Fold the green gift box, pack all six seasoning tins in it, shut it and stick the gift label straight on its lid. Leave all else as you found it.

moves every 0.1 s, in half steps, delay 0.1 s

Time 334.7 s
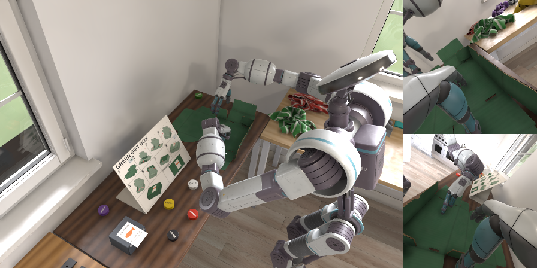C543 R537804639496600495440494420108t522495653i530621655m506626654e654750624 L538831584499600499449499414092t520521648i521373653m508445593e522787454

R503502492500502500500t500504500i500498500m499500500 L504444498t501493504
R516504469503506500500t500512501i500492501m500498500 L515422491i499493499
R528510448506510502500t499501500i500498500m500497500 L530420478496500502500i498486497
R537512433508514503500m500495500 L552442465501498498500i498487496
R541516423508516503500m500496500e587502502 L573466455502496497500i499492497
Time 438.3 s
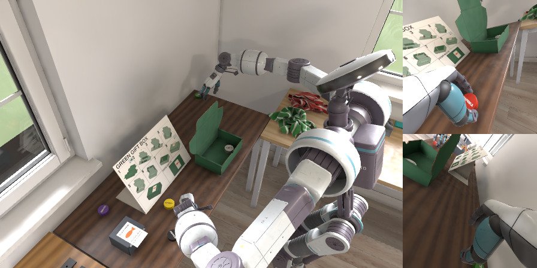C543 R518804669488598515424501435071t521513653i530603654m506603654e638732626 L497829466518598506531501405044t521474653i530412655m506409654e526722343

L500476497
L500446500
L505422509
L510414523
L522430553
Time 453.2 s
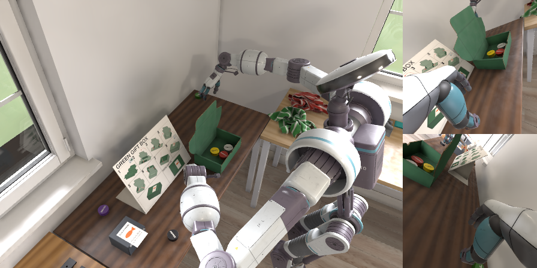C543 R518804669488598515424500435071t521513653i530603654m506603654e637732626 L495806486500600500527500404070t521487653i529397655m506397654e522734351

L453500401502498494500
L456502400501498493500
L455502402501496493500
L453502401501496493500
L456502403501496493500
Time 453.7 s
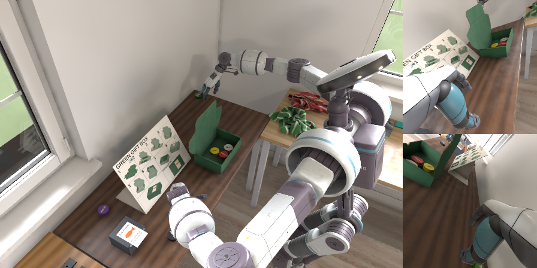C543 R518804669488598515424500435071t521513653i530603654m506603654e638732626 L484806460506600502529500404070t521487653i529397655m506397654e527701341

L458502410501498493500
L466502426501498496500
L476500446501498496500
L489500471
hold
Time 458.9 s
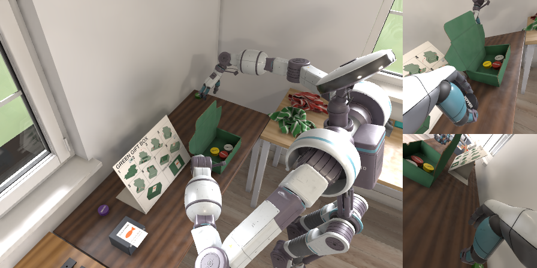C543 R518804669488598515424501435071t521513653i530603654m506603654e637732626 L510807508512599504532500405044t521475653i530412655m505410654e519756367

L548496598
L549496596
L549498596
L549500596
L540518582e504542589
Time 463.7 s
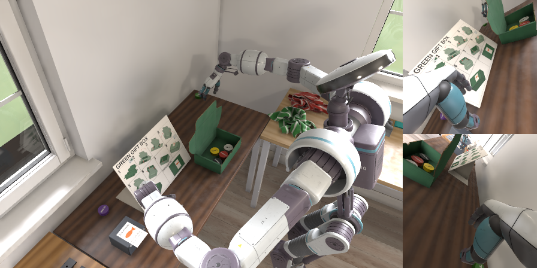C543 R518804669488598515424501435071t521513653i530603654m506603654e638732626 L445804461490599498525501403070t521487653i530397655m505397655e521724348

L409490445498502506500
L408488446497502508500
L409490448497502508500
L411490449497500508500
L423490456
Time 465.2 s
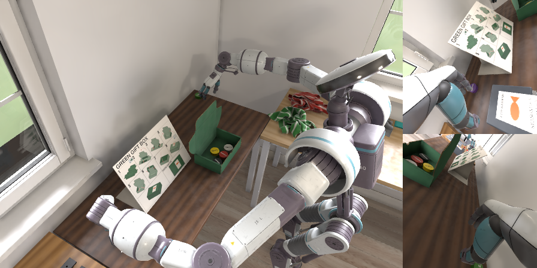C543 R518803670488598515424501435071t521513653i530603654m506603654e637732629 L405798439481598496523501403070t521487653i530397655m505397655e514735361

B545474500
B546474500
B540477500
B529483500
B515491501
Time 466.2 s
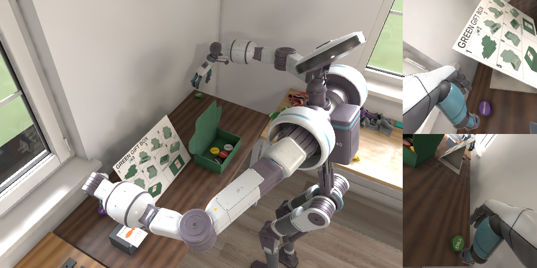C543 R506803698488598515424501435071t521513653i530603654m506603654e625732656 L394798467481598496523500403070t521487653i530397655m505397655e503735389

hold
hold
hold
hold
R500504500 L500504500
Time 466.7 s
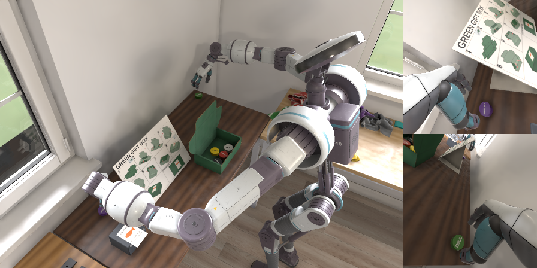C543 R506804699488598515424501435071t521513653i530603654m506603654e625732657 L394798468481598496523500403070t521487653i530397655m505397655e503735389

R493522502 L494526505
R486540505 L488552509
R479560504 L484576511
R476568504 L481584508
R480570502 L485586509
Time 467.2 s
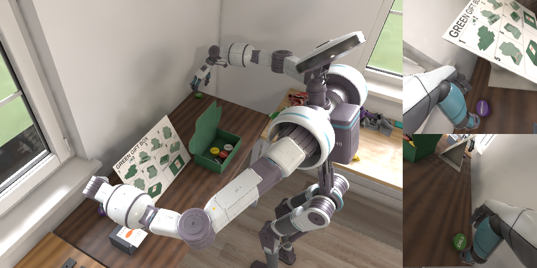C543 R504812700488598514424500435071t521513653i530603654m506603654e619736654 L392808469482598496523500403070t521487653i530397655m505397655e502741393

R489566501t500504500i500498500m500498500 L491582505t500498500i500501500m500502500
R496554502t500507500i500495500m500495500 L495570504t500494500i500504500m500505500
R500544500i500495500 L499554502m500505500
R500522500t500505500i500495500m500495500 L500530500t500495500i500504500m500505500
R500506500t500504500i500495500m500495500 L501510498t500496500i500505500m500505500
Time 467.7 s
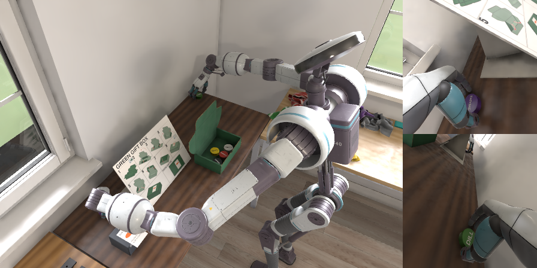C543 R501828700488598514424500435061t521518653i530599654m506599654e608744646 L389829470482598496523500403062t521483653i530400655m506401655e501752402

Ri500495500m500495500 Li500505500m500505500
Rt500503500i500495500m500495500 Lt500497500i500505500m500505500
Rt500503500i500495500m500495500 Lt500496500i500506500m500505500
Rt500503500i500495500m500495500 Lt500496500i500506500m500505500
Rt500503500i500495500m500495500 Lt500496500i500506500m500505500
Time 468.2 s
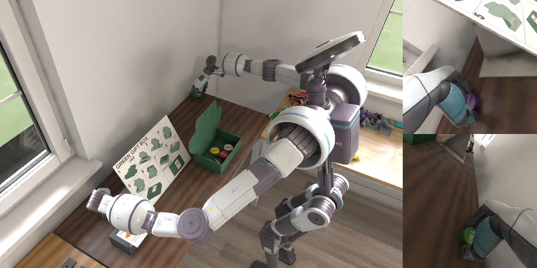C543 R501829700488598515424500435049t521523653i530592654m506592654e607744646 L389829470481598497523501403052t521478653i530404655m506409655e501753402

Rt500499500i500499500m500501500 Lt500501500i500507500m500501500
Rt501506499i500497499m500499499 Li500507500
R499502502t501514498i500493499m500497499 Li500508499m500500499
Rt501519497i500489498m500494499 Li500508499
Ri500489498m500494499 Lt500496499i500504499m500502499
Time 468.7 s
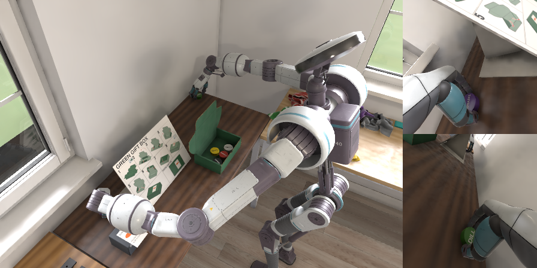C543 R501829700488598514424500435046t522524653i530590654m506590654e607744646 L389829470481598497523501403048t521479653i530410655m505410655e501753402

Rt501518497i500487498m500492498 Lt501488498i500507498m500504499
Lt502481497i500512497m500506499
R500498500 L498500499t502480497i500514497m501506499e497490498
R504478498e524484518 L498478499t501481497
R505450496e544472531 L501452498m501506498
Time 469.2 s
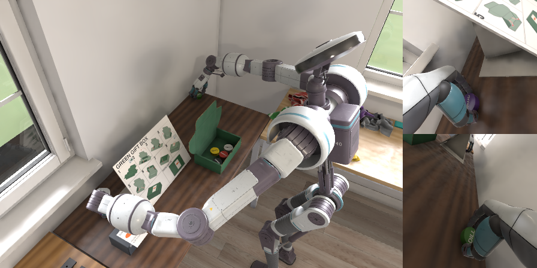C543 R501829700488598514424501435044t521525653i530589655m505589654e609743647 L389829470482598496523500403044t522476653i530412655m506412654e501751401

R511422496e553462536 L504424498m500506498
R517414491e557460534 L508412496
R517406491e555456533 L509404495
R516410489e549458528 L512410491
R512428491e537466521 L512428491
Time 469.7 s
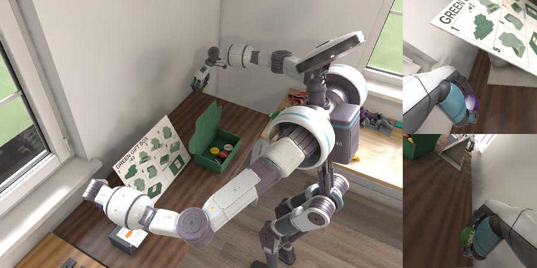C543 R504809699488598515424501435044t521525653i530589655m505589654e622734655 L391810470481598496523500403044t521477653i530413655m506412654e501742395

R508446493 L509446495
R505472496 L504472498
hold
hold
R497500500
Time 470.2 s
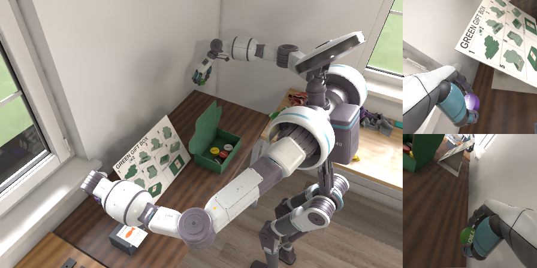C543 R506797697488598515424501435044t521525653i530589655m505589654e628728658 L393798468481598496523500403044t521477653i530413655m506412654e502736390

hold
hold
R503500500
R503500500
hold
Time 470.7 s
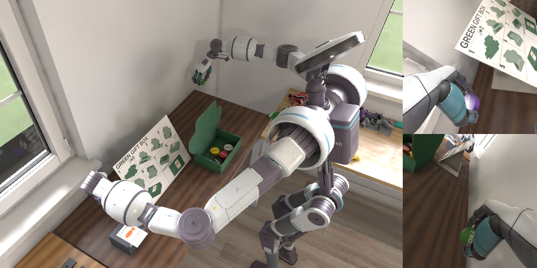C543 R506797697488598515424501435044t521525653i530589655m505589654e628728658 L392798468481598496523500403044t521477653i530413655m506412654e502736390

hold
B499500500
B492503500
B478509500
R504494495 B464515500
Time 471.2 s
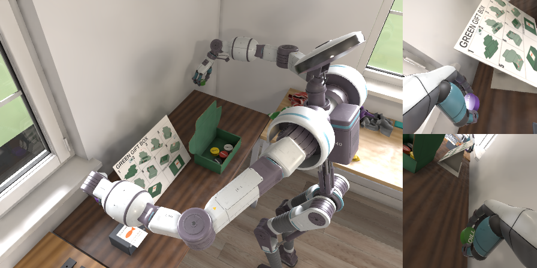C543 R508799695489598514424500435044t521525653i530589655m505589654e630728655 L394799466482598495523499403044t521477653i530413655m506412654e504736387

B454519500
B449520500
B451519500
B460516499
B473511499
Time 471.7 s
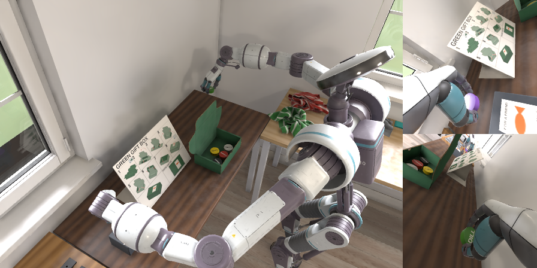C543 R521796671488598515424501435044t521525653i530589655m505589654e641728635 L408797442481598496523501403044t521477653i530413655m506412654e516736367

B489505500
hold
hold
hold
hold
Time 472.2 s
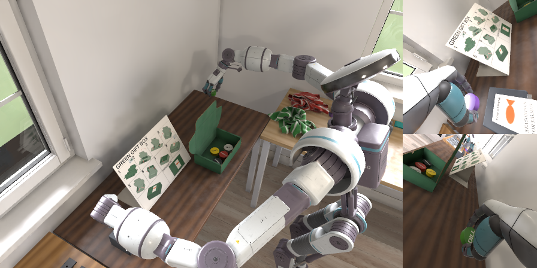C543 R523798668488598515424501435044t521525653i530589655m505589654e645728629 L409798440482598496523500403044t521477653i530413655m506412654e519736361

Lt502480496m500506498
hold
hold
hold
hold
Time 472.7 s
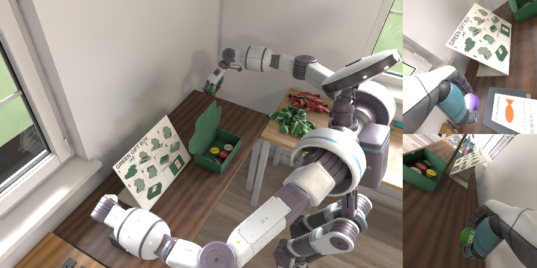C543 R523797668488598515424501435044t521525653i530589655m505589654e645728629 L409798439481598496523500403044t522477653i530412655m505412654e519736361

R516500477500502500500
R532498452500506500500
R548500431500508500500
R556498417500510500500e601486517
R560500410499510502500e601482513
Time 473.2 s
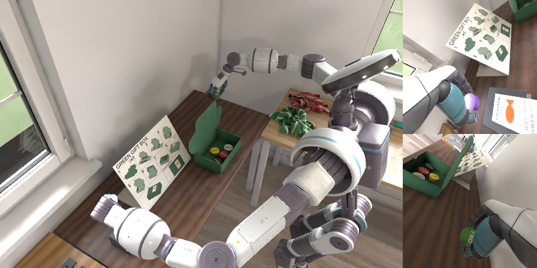C543 R533797654490598516420501440044t521525653i530589655m505589654e663727632 L410798439481598496523500403044t522477653i530412655m505412654e519736361

R561498408499510502500e595482508 L503502502
R562502407497510500500e585482505 L523506513
R561500405497510500500 L546508525
R562500407497510500500 L568508540
R559500407498510499500 L583510549500502500500
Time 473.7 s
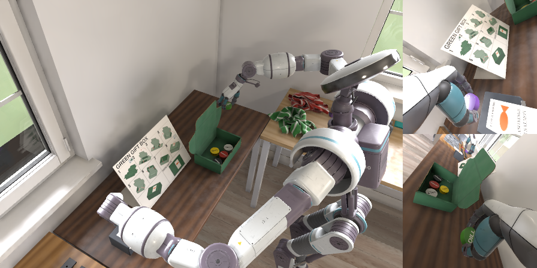C543 R547797631490598517415500447044t521525653i530589655m505589654e682723634 L416799443481598495523500403044t522477653i530412655m505412654e521734358

R549504401498510499500 L592512554
R531506398500512500500 L594512555
R501512397500512500500e494504501 L594516555501502498500
R473518401498512499500e462516503 L593516557
R447522408498512499500e432528503 L592514558501502498500
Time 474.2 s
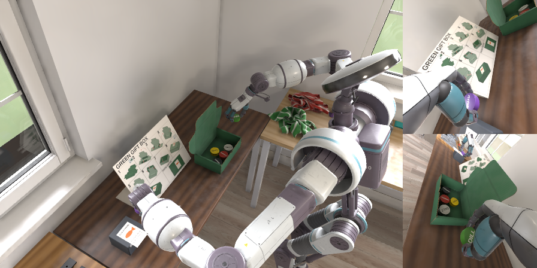C543 R555799604492598518410500457044t521525653i530589655m505589654e692722633 L441803458481598495522499402044t522477653i530412655m505412654e525727351

R432524417500510500500e414536500 L592514558
R427526421500510500500e408542495 L590514560501502498500
R428530427500510503500t502519496i498488497m501493498e410544489 L587510567
R444548452500508503500 L582506574501502498500
R465572480 L578506578501504498500
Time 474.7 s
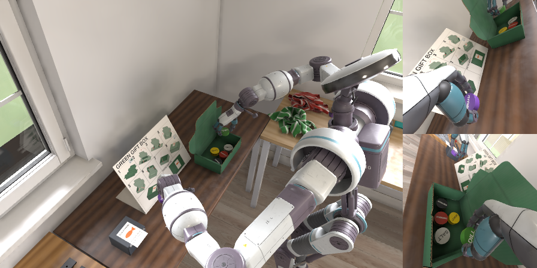C543 R538806583494598517406500466044t521525653i530589655m506589654e670732632 L465806475481598496521500402044t522477653i530412655m505412654e526728350

R482584504 L571502585
R492580514 L567500590501502498500
R497570513e495528491 L566500591
R499556507502500501500t501514498i500491498m501495499 L563498592500502500500e483574568
R499530502t500505500i500497500m500498500 L561498591e482570575
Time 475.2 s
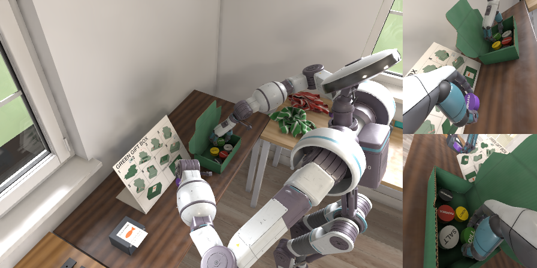C543 R534827583494598518406500467044t522525653i529589655m506589654e663744628 L486807501481598496519500402044t522477653i530412655m505412654e522751366

Rt500499500i500501500m500501500 L560498592500502500500
R502508501 L563500592
R502504501i500502500m500502500 L562500593500502500500
R502484501t500501500i500503501 L562500593
R500456500t500499500i500503501m500502500 L562498593500502500500
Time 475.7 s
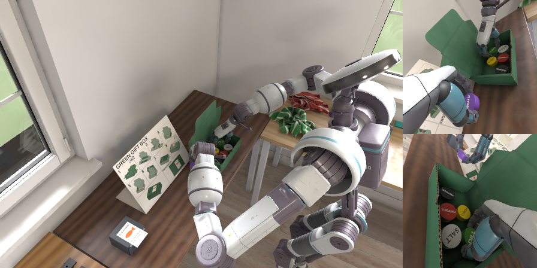C543 R534827583493598518406500467048t521522653i529591655m506591655e663744628 L502807525482598496518500402044t522477653i530412655m505412654e519769389

R503424492i500502500m500502500 L563496592502502501500
R508406486500498500500 L563498589502502501500
R519406492497490500500t500497500i500504500m500505500e522444517 L563502589
R528412504496480502500t500494500i500508500m500508500e535436520 L558508585500502500500
R533430516495470504500t500491500i500510500m500510500 L535534565
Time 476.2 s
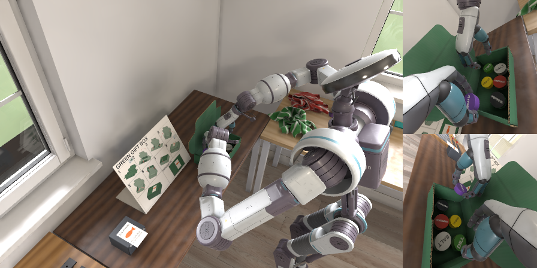C543 R537806581491598517408499462054t521520653i529594655m506595655e666735631 L517806548482598497517500401044t522477653i530412655m505412654e520780411

R536448523492466504500t500489500i501511500m500511500 L508566539e515524527
R533452526492464504500i501509500m500508500 L488578516
R530456526492464504500m500505500 L480578503
R528460529492466504500 L485568496
R526462532492466504500 L495554496t501485497i499509498m501505498
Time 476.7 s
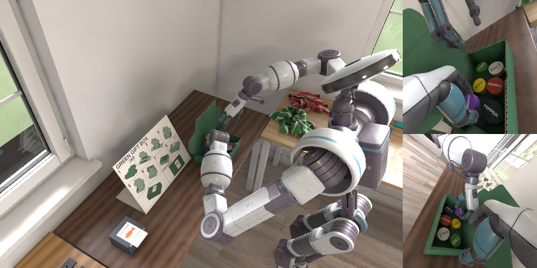C543 R545792587483598509424492435079t521508653i530608655m506608655e679723634 L517824555482598497516500401044t522477653i530412655m505412654e524787419

R520466536491464505500 L498530499t500495500i500503500m500502500
R515472539492464504500 Lt500501500i500499500m500499500
R507478541492466504500 L498504499
R500480543492466504500e480506500 L498500499i500499500m500499500
R493486548494464505500e467508500 L498480499t501500500i500498500m500498500
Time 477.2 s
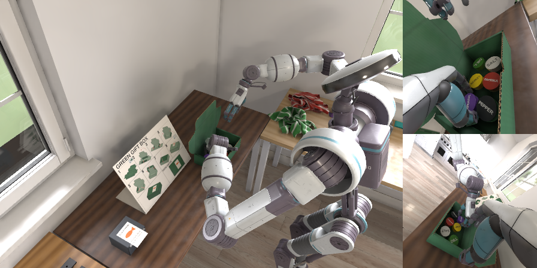C543 R549784597477597496449485415080t521508653i530608655m506608655e684724633 L517829555481598497516500401047t521479653i530412655m506411654e526789418

R488488551494464505500e457512500 L502452501t500501500i500498500m500498500
R482496552492466504500e446514498 L512426501i500498500m500498500
R478498554494466505500 L521410499500502500500i500498500m500497500
R474500556495464504500 L521406486502512501500t500504500i500494500m500494500
R474502556495466504500 L514414473503522500500t500507500i500491500m500491500
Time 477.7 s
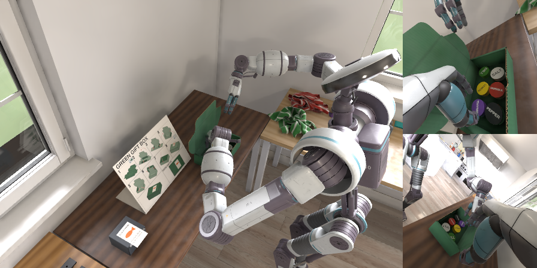C543 R545781611475595481484477404080t521508653i530608655m506608655e668728633 L521809554480598499513501401053t522480653i530407655m506407654e521783419

R474502550496468505500 L502430461505528496500t500509500i500489500m500489500
R479502544498474503500 L493444457506532495500t500510500i500489500m500489500
R485500526499484502500 L491454455508534496500i500492500m500492500
L490458457508534496500t500503500
L487460457506536495500t500501500
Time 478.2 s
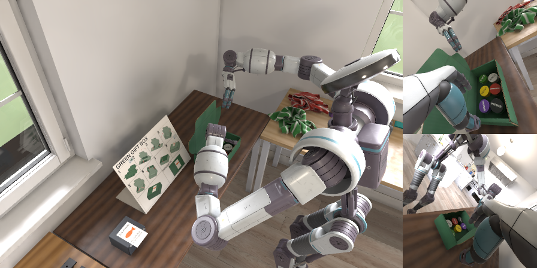C543 R540781620476593473503473404080t521508653i530608655m506608655e654730630 L520794544483598510483507402079t521492653i530393655m506393654e515771404

L485460461506536495500
R502502501 L477466464508534496500
L470472470508534496500
L464476475506534495500
L462478478506534495500
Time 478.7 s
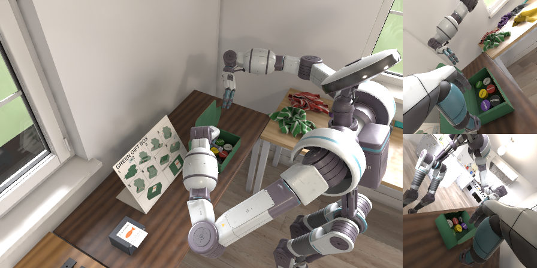C543 R540781620476594474503474403080t521508653i530608655m506608655e654730630 L515785535491597521453514413080t521493653i530392655m506392654e512761394

L456484481508534496500
L450488486508536496500
L445494490507536498500
L441498495507534498500
L438500495507534498500e485498542
